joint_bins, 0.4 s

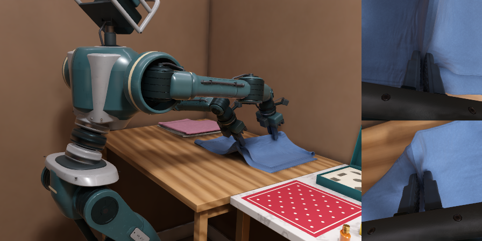R joints 85 21 -98 52 -103 57 45, 699 -191 825, 44 0 -90, -14 -99 -7, 9. L joints 64 -13 -80 70 25 -85 71, 517 -162 824, 61 -4 -79, -13 -99 -5, 6. Torso joints 324. Base. Camera -562 -1023 1227, 64 73 -23, 75 -66 2

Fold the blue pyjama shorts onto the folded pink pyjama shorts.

135 134 133 139 131 130 131 12 140 129 129 135 136 114 124 11 128 128 128 128
